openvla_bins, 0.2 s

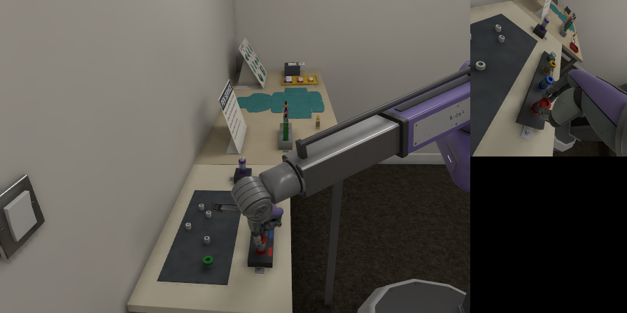R 66 208 915, 6 89 46, 32 -45 83, 18, tips 15 30 122, 24 63 123, 6 64 123, -8 28 64, -17 31 57. Base. Camera 671, -6 -89 -46

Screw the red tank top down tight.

128 129 127 127 110 118 13 122 113 134 131 136 130 129 137 131 128 128 130 128 128 128 128 128 128
